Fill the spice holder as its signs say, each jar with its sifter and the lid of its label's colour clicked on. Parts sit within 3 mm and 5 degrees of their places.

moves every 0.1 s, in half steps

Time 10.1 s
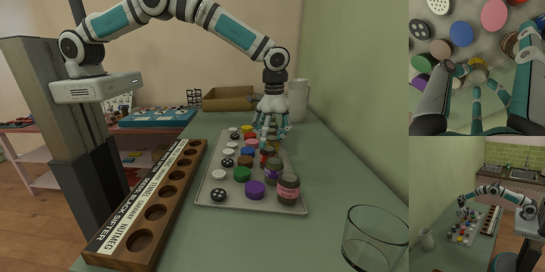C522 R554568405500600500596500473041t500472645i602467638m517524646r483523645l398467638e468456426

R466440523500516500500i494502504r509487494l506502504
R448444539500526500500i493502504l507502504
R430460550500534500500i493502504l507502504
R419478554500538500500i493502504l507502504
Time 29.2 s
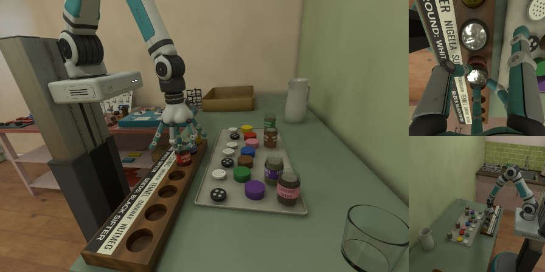C522 R475568397500600500536501407041t500472646i597468642m516523646r483524646l402468641e435413419

R498514500
hold
R498500500
Rt500517492r509485492
hold
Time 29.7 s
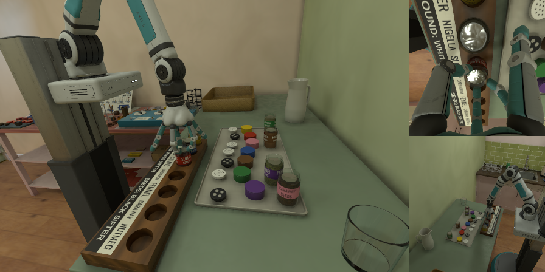C522 R475569397500600500536500407041t500472646i597468642m516523645r483524646l402468641e436415418

Rt500513494m494492496r507489494
Rt500504498i501500500m498497499r503496499l499500500
R498498500t500499500m500501500r500501500
hold
R498498500m500501500r500501500
R498496500t500499500i499500501m501501500r499501500l501500501
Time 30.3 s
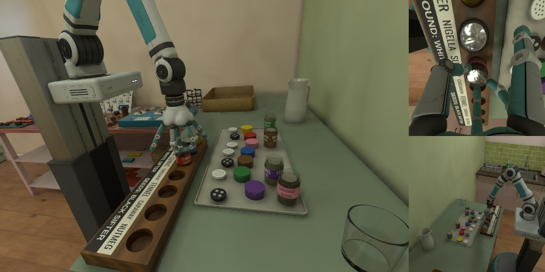C522 R475569397500600500536500407045t500470646i598469641m517524646r482526646l402468641e436415418

R498490500t500497500i500500501m502502500r498502500l500500501
R500480500t500492500i505498496m504506500r496506500l495498496
R503468505500498498500t500491500i510497492m505507500r495506500l490497493
R520458517500490498500i508497494m504506501l492497494
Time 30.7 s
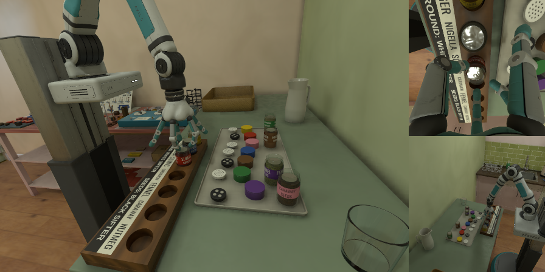C522 R476564398501600500537500407060t500461646i601468640m522530646r478531647l398467638e434412420

R540452532500482498500i508497494
R563462548500474498500i511496491l492497493
R580478559500470498500i507498494m501501500l493498494
R585494566500468500500t500500501l496499496
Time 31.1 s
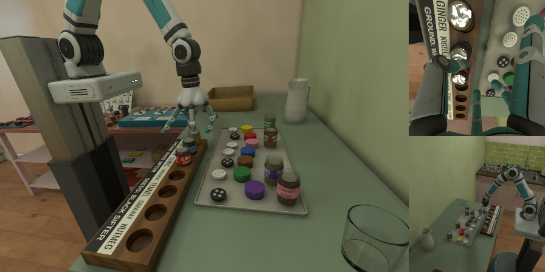C522 R491557408502600500555499416064t500460646i610464632m523532647r476532647l389464631e434410427

R585502566500466500500i504499496l497499497
R585502564500466498500i503499497
R583502563501466496500i503499497
R583504563501466496500
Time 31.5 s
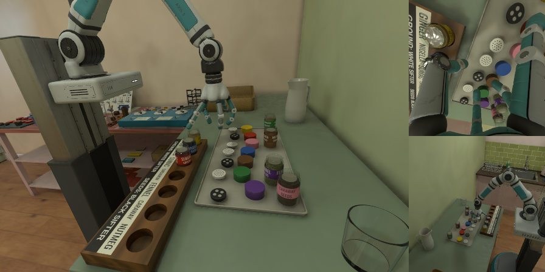C522 R510558423502600500574499433065t500460647i611464631m524533647r476532647l387463629e444416434

R583504565500466498500i503499497
R585504564500466498500
R585504564500466498500
R585504564501466496500
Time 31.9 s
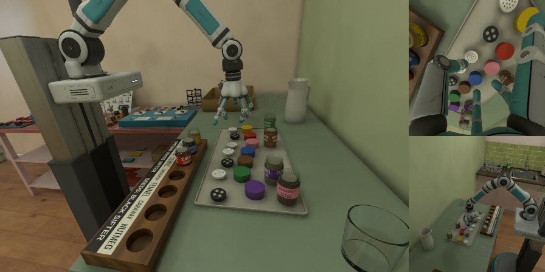C522 R529560437502600500589498455065t500460647i611464631m524533647r476532647l387463629e453425441

R585502564501466496500
R584502561498466498500
R584504561498466498500
R585504564501466496500
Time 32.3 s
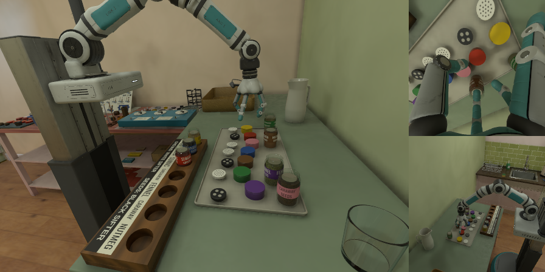C522 R548561451504600500598497479065t500460647i611464631m524533647r476532647l387463629e462437448

R583502563501468496500
R580502559498468498500
R576504556498470498500
R567506549501474496500
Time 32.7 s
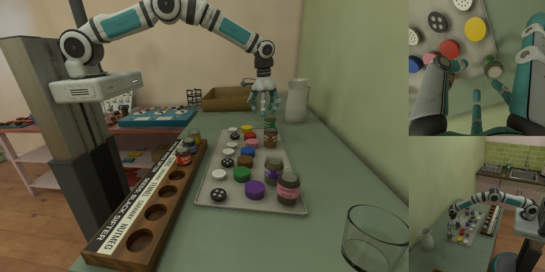C522 R566562464504600500600496502065t500460647i611464631m524533647r476532647l387463629e470455454

R556506541501478496500
R544504531501482496500
R527506522500488498500
R515504510500494498500
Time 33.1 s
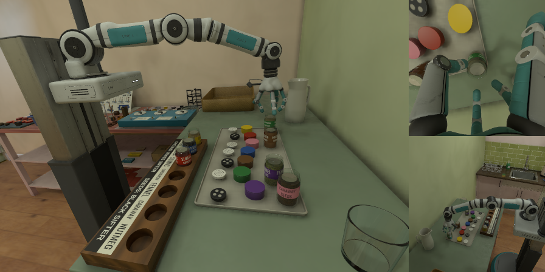C522 R575564470505600501599495514065t500460647i611464631m524533647r476532647l387463629e473473457

R504502503
hold
R496498497500500498500
hold
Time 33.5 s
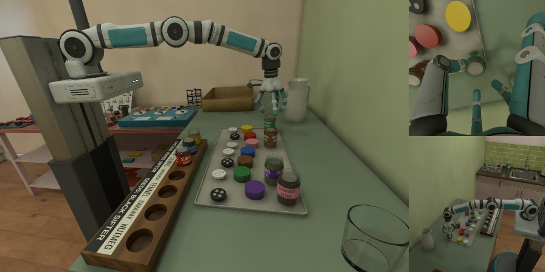C522 R575565471506600501599494515065t500460647i611464631m524533647r476532647l387463629e473476458

hold
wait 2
R494496497
hold
R494496497
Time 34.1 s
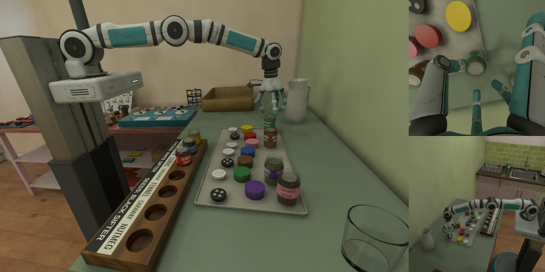C522 R575565470506600501599494515065t500460647i611464631m524533647r476532647l387463629e473475457

hold
hold
hold
R494518499t500504500i501499498m498497500r502498500
R492536499t500508500m496495500r504495500
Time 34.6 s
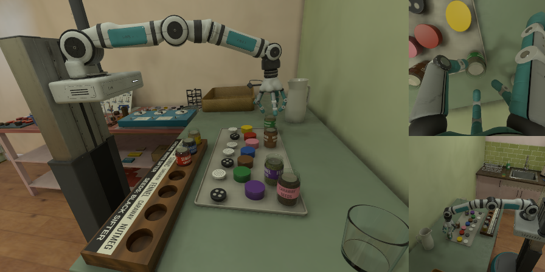C522 R575566470506600501599494515063t500461647i611464631m523532647r477532647l387463629e473475457

R494534497t500510500m495492500r506492500
R496518497t500506500i503499497m494492500r506492500
R496506497t500505500m497496500r503496500
Rt500502500m499500500r500499500
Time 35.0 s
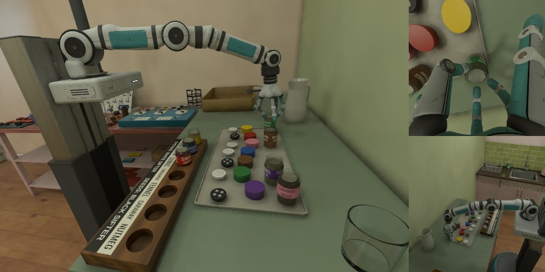C522 R575571470506600501599494515045t500470647i609464633m518525647r482525647l387463629e473479457

Rt500508497i502500498m497496498r503496498l502501502
Rt500513494i499501501m494491495r507491495l506502505
Rt500514493i496502503m493489494r508490494
R496496497i495502504r507489495l506502505
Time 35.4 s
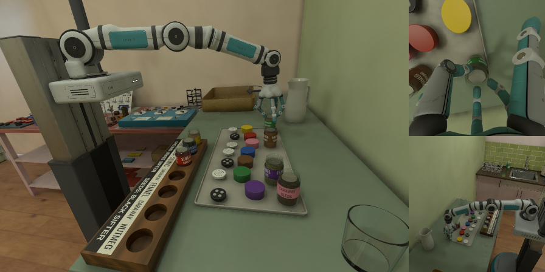C522 R575571470506600501599494515042t500472646i606466636m517524646r483524646l392465633e473480457

R492484497t500514494i496501503m492489495r507488495l506502505
R487470492t500515493i498500501r508487494l506502505
R475456478t500516493l506502504
R461452466t500515493i501500499r508488494l506502504
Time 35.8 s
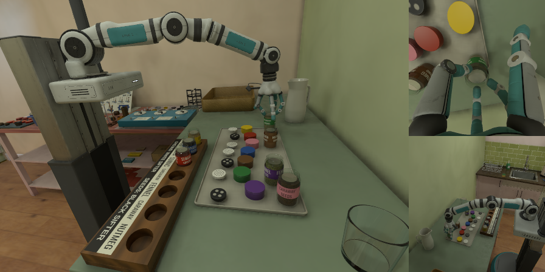C522 R573567468506600501599494515041t500472646i597468642m517524646r483524646l399467639e473469457

R446454453l507502504
R436462444t500514494i503499498r508489495l507502504
R427470434m493490495l506502503
R421476431l505502502
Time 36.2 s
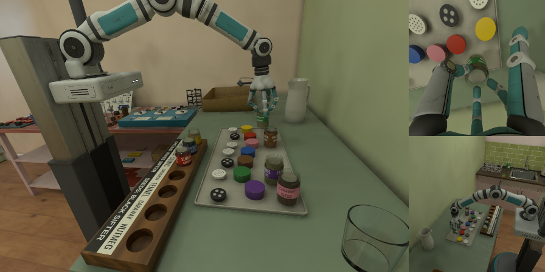C522 R560559457507600501599493514041t500472646i596469642m517524646r483524646l407470643e466446451

R419478431t500513494m493491495r507489495l504501502
R421478431r507490495
R422478429m493491496
R420478427
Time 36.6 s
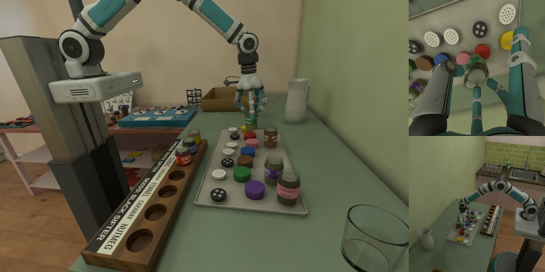C522 R543555442507600501599493515041t500472646i597468642m517524646r483524646l410471645e457430444

R420478429m494492496
R422478429t500512495
R422478429
R422478429
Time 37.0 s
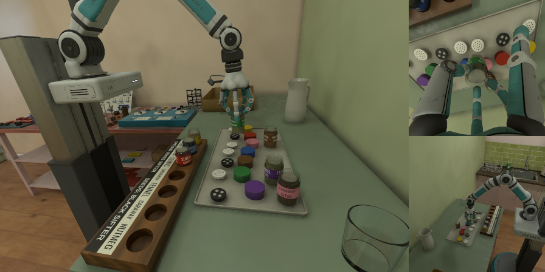C522 R526550427507600501599493515042t500472646i597468642m517524646r483524646l410471645e447419437

R421480431r506491496
R421480431
R422478429
R420478429t500511495
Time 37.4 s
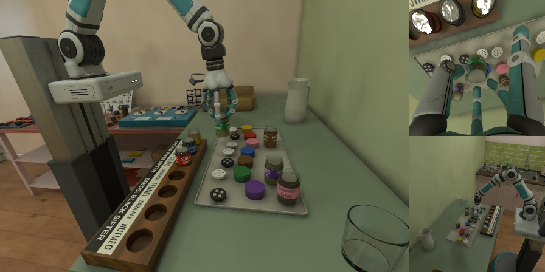C522 R509546412507600501599493515042t500472646i597468642m517524646r483524646l410471645e436411431

R420480429m494493496
R422480429
R424480430
R421480431
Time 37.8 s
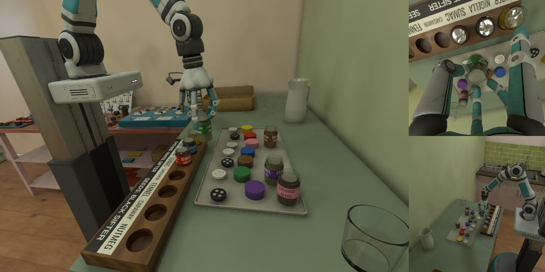C522 R492542397507600501599493515042t500472646i597468642m517524646r483524646l410471645e426405427

R421488431
R421498431
R429524437
R441554449
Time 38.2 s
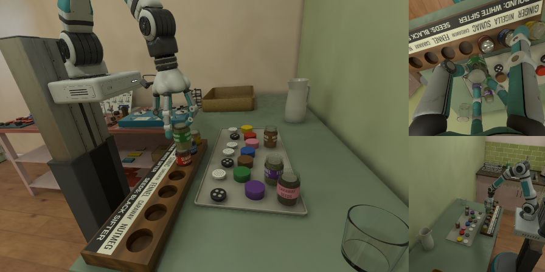C522 R476543383507600501599493515042t500472646i597468642m517524646r483524646l410471645e419403422

R459572463
R477572480
R489556492
R496534499
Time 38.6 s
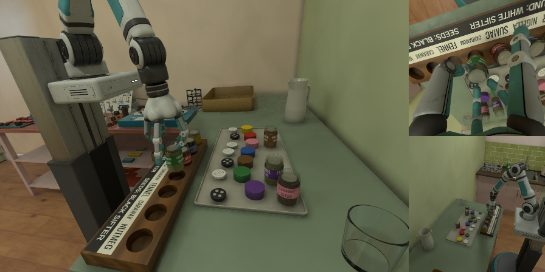C522 R470558377506600501599494515042t500472646i597468642m517524646r483524646l410471645e425410413

R498516502
hold
R498498500
hold
hold
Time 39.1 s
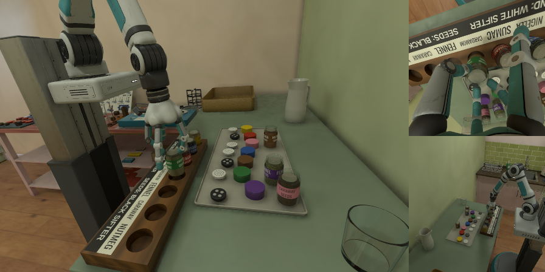C522 R470560377506600501599494515042t500472646i597468642m517524646r483524646l410471645e426411411

hold
Rt500512495m494492496r507490495
R498498502
R499498504
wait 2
R498498500
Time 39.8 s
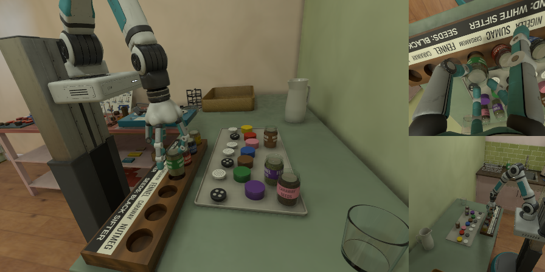C522 R470561378506600501599494515042t500472646i597468642m517524646r483524646l410471645e426411412

R498502500
R496508501
R496514501
R496518501
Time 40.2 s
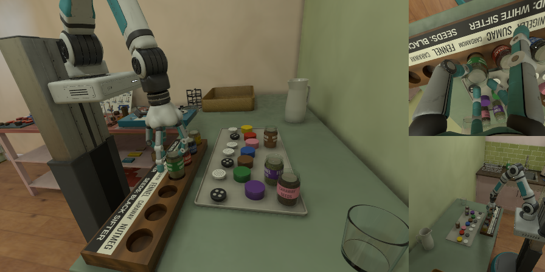C522 R470563378506600501599494515042t500472646i597468642m517524646r483524646l410471645e427412411

R498524500
R498528500
R498524502
R498514502
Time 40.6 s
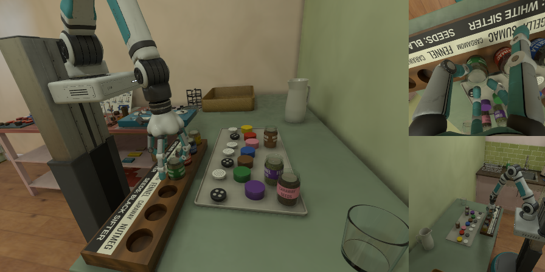C522 R470569378506600501599494515042t500472646i597468642m517524646r483524646l410471645e430416408

hold
R496500501
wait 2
Rt500509496m495494497r505493496
R498498500t500503499i501500500m498498499r502497499
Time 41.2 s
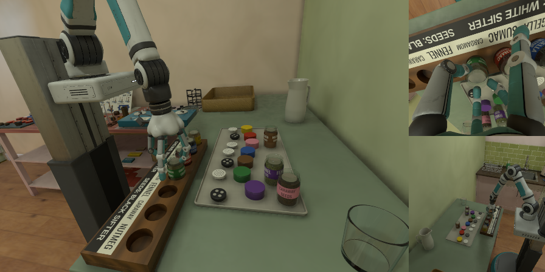C522 R470569378506600501599494515042t500472646i597468642m517524646r483524646l410471645e431416408

Rt500499500m500501500r500500501
Rr499500500
R496496501t500499500m501500500r500500499
R498492502t500499500i499500501m501500500r499501500
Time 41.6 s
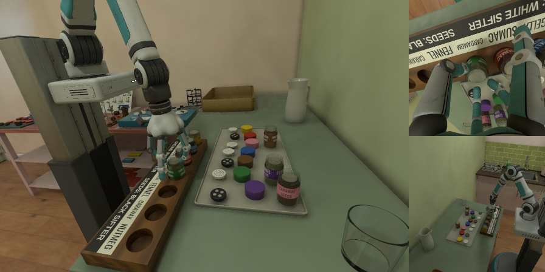C522 R470569378506600501599494515046t500470647i598468641m518525646r482525646l410471645e430416408

R500480500t500497500i500500501m502502500r498502500l498500499
R506468499500500502500t500493500i505498496m504505500r496505500l491497495
R527458498t500491500i510497492m505508500r495507500l487496492
R553454496500500502500t500493500i508497494m504506500l487496492
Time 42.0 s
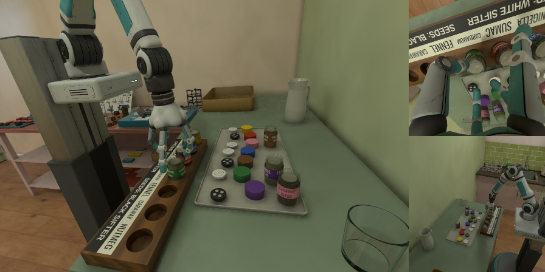C522 R474562377505600501599495515060t500462647i601467639m522531646r478531647l401468640e429413411

R580466492i508498494m502503500l488496491
R599482491500500502500i510497491l490497492
R607498490i507498494l492498494
R607504490i507498494l495498496
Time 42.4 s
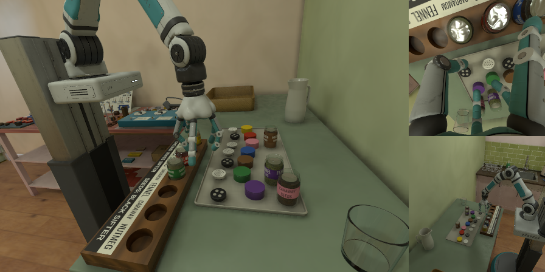C522 R496559375503600501599497514065t500460647i609465633m523533646r476533647l388464630e436418412

R604508492500500500500i506498494
R604508492i503499497
R605508490500500500500i502499498
R605508490500500502500i503499497
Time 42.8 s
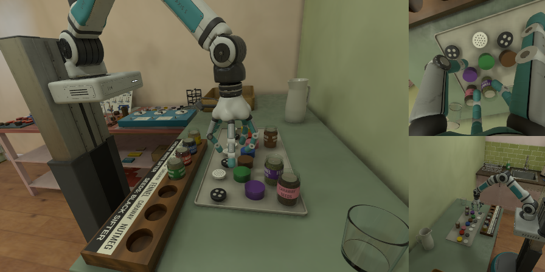C522 R519561373502600501599498514065t500460647i611464631m523533646r476533647l387463629e448430411

R606508492i502499498
R604510492
R590510492498500500500
R572510493
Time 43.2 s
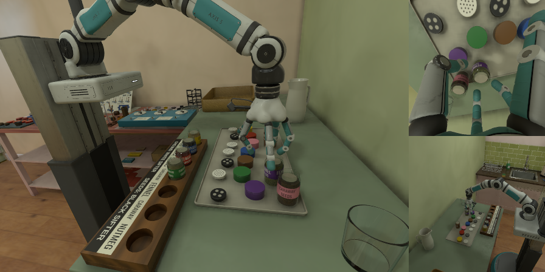C522 R540564371500600500599500514065t500460647i613463629m523533646r476533647l387463629e459448410

R549508495
R527508498500500500500
R510504500
hold
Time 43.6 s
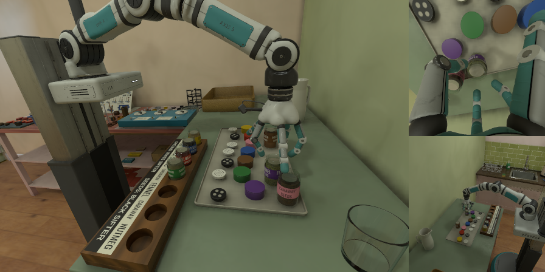C522 R546565371499600500599500514065t500460647i613463629m523533646r476533647l387463629e463458410

hold
hold
hold
R498514500t500504500m498497500r502497500
R498530500t500508500m496495500r504494500
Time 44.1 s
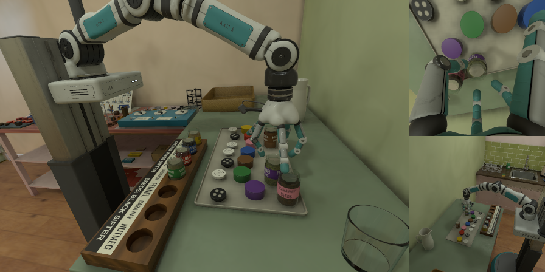C522 R546566371500600500599500514063t500461647i613463629m523532646r477532647l387463629e463459410

R498530500t500510500m495492500r506492500
R498518500t500506500m494492500r503496500
R498506500t500505500m497496500r503495500
Rt500501500m500500499r501499500
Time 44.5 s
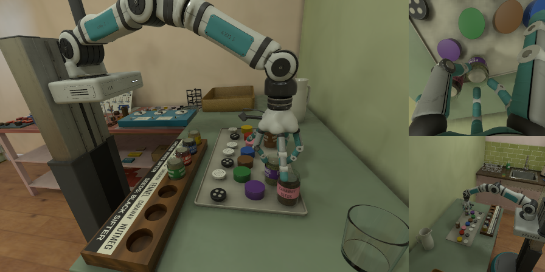C522 R546571370500600500599500514046t500470647i613463629m518525647r481526647l387463629e464462409

Rt500509496i499500501m497495497r505494497l501501501
Rt500516492i496501504m492489494r508489494l504502504
Rt500518491i493503507m490486493r509487493l507502506
R498496500i493503506m490486493r509487493l506502505
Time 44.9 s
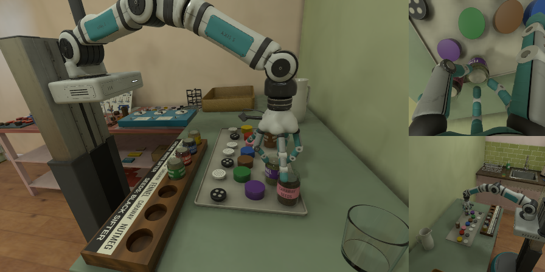C522 R546571370500600500599500514041t500473645i609464633m517524646r483523646l391465633e464462409

R496484499t500518491i492503506m490485492r510486492l506502505
R492468501i495501504l506502505
R478450499i498500501m490486493r510487493l506502505
R460440494l504501503
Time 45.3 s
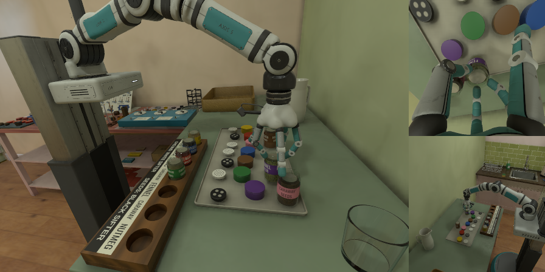C522 R544566370500600500599500514041t500473646i599468641m517524646r483523646l398467639e462456410

R435444490
R413458487
R399478485500500500500
R397492484
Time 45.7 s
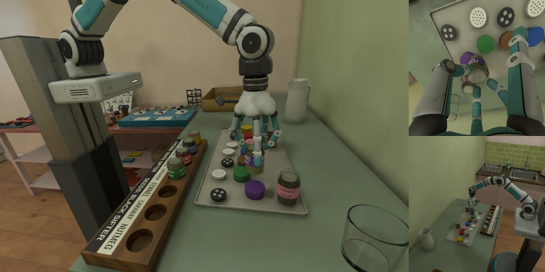C522 R527557368501600500599499514041t500473646i596469643m517524646r483523646l400467640e453438409

R397498484
R399500485
R397500484t500517491i504499498r510488493
R397500484
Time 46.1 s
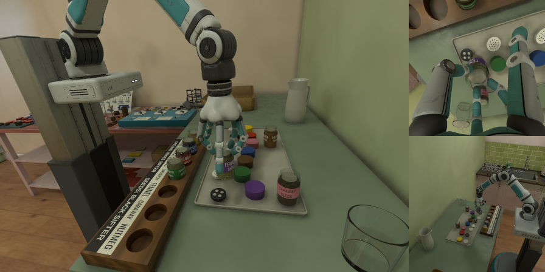C522 R508558365501600500599499514041t500473646i596469643m517524646r483523646l400467640e443426407

R397500484
R397502486
R397502486i499500500m489486492r511488493
R399502485
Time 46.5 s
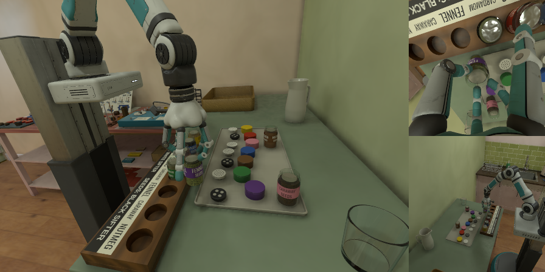C522 R483558361501600500599499514041t500473645i599468641m518524646r484523646l400467640e432419405

R411504486t500518491i497501501m488486492
R427504489i496502502
R450506494i495502503
R472504498i494502503
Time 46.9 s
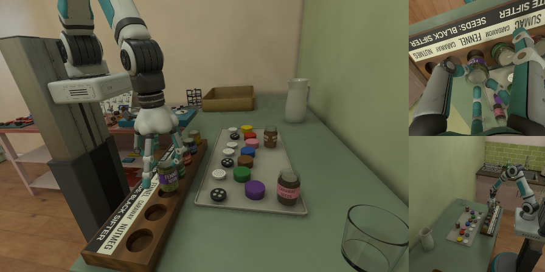C522 R468560359501600500599499514041t500473645i594470643m517524646r484524646l400467640e426415403

R486502500
hold
hold
hold
hold
